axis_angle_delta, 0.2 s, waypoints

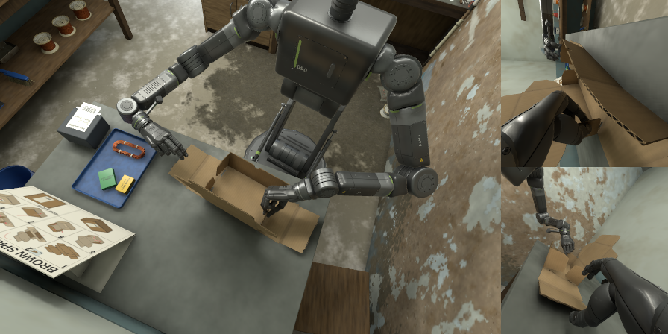R 482 -283 65, 11 67 -74, 12 73 68, 74, tips 15 3 124, 24 91 125, 6 91 125, -10 40 66, -21 39 59. L 492 92 45, 70 0 -71, -2 100 -2, 0, tips 15 -40 124, 17 -52 125, 6 -45 63, -10 -43 56, -22 -42 51. Base. Camera 724 132 900, -37 -19 -91, -53 85 4

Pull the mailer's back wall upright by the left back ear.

right position: 0.0 0.0 0.0; rotation: -0.77 0.63 0.02 0.6; gripper: 7.4; thumb: 0.0 0.0 0.0; index: 0.0 0.0 0.0; middle: 0.0 0.0 0.0; ring: 0.0 0.0 0.0; little: 0.1 0.0 0.0
left position: -0.1 0.1 -0.7; rotation: 0.18 -0.98 -0.06 2.0; thumb: 0.9 -2.8 -1.4; index: 0.5 2.7 -1.5; middle: 0.0 0.0 0.0; ring: 0.0 0.0 0.0; little: 0.0 0.0 0.0
base: 0.0 0.0 0.0
